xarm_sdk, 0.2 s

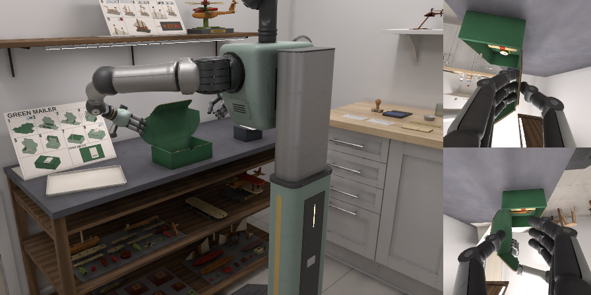R 589 -218 993, 4 71 -71, -100 2 -4, 40, tips 0 -29 145, 23 28 147, 0 28 147, -23 28 147. L 650 159 976, -5 -85 -53, 100 0 -9, 0, tips 0 11 145, 23 -4 147, 0 -4 147, -23 -6 145. Base. Camera -849 1020 1423, 71 -63 -31, -67 -74 -1
right.set_servo_cartesian([588.7, -218.4, 992.9, -177.0, 45.1, -88.8])
right.set_gripper_position(268)
right.move_thumb(0.0, -29.3, 144.8)
right.move_index(23.0, 27.6, 146.6)
right.move_middle(0.0, 28.2, 146.9)
right.move_ring(-23.0, 27.5, 146.7)
left.set_servo_cartesian([649.5, 159.5, 975.6, -170.4, 57.5, 97.9])
left.set_gripper_position(0)
left.move_thumb(0.0, 11.3, 144.6)
left.move_index(23.0, -3.8, 147.2)
left.move_middle(0.0, -4.3, 146.8)
left.move_ring(-23.0, -5.6, 145.4)
base.move(0.0, 0.0, 0.0)

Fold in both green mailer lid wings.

right.set_servo_cartesian([610.8, -222.8, 985.4, -181.4, 51.3, -91.3])
right.set_gripper_position(242)
right.move_thumb(0.0, -26.3, 144.8)
right.move_index(23.0, 24.1, 146.6)
right.move_middle(0.0, 24.2, 146.9)
right.move_ring(-23.0, 24.0, 146.7)
left.set_servo_cartesian([648.7, 160.6, 975.4, -170.5, 57.6, 97.8])
left.move_thumb(0.0, -0.7, 139.2)
left.move_index(23.0, 3.0, 144.4)
left.move_middle(0.0, 3.7, 143.1)
left.move_ring(-23.0, -2.0, 143.4)
base.move(-0.2, 0.0, 0.0)
